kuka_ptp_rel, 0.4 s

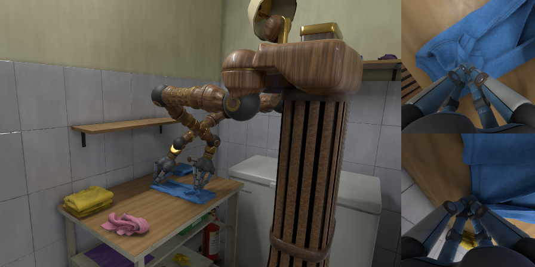R joints 27 82 -118 96 50 -41 -40, 748 14 37, 40 31 -86, -65 76 -3, 2, tips 0 -9 182, 12 -1 184, -1 12 185, -10 1 184. L joints -4 95 -128 110 77 -72 -47, 484 -59 48, 19 27 -94, 94 24 26, 2, tips 0 9 183, 11 0 184, -1 -13 184, -9 -2 183. Torso joints 382. Base. Camera -274 994 592, 57 -80 -17, -81 -58 3

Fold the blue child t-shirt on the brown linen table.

R: PTP_REL {A1 0.05, A2 -0.14, A3 -0.12, A4 -0.14, A5 -0.11, A6 0.13, A7 -0.06}
R: GRIP(0.0)
L: PTP_REL {A1 -1.12, A2 -0.70, A3 -0.11, A4 -1.57, A5 0.54, A6 -0.35, A7 -2.44}
L: GRIP(0.0)
